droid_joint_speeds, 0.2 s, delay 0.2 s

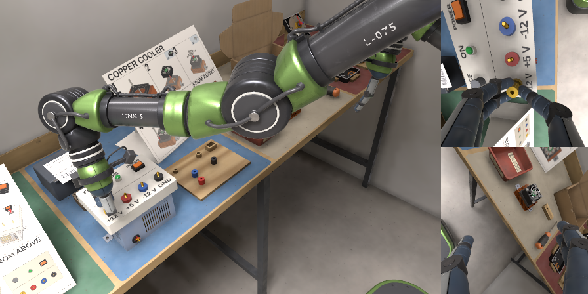R joints -14 -3 117 20 -112 31, 491 -79 172, 57 14 -81, 80 -30 51, 126, tips 0 -75 146, 12 74 147, -12 74 147. L joints 44 45 43 -20 -106 -50, 525 660 144, 23 -2 -97, -97 5 -23, 6, tips 0 13 145, 12 -10 146, -12 -10 146. Torso joints 781. Base. Camera -64 722 703, 66 -41 -63, -57 -82 -7

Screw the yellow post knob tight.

[0.00, 0.00, 0.00, 0.00, 0.00, 0.00, 0.00, 0.000, 0.000, 0.000, 0.000, 0.000, 0.000, 0.000, 0.000, 0.000, 0.00, -0.11, 0.21, 0.09, 0.83, -1.90, 1.00, 0.000, 0.000, 0.000, 0.000, 0.000, 0.000, 0.000, 0.000, 0.000, 0.000, 0.000, 0.000, 0.00]
